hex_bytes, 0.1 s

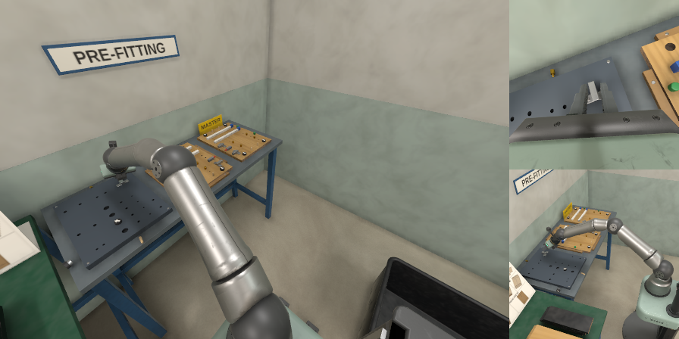R -599 560 646, -52 73 44, 76 16 63, 21. Base. Camera 610, 0 63 77, 100 0 0

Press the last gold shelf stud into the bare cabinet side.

84A6E38C282888976ACF0800800800
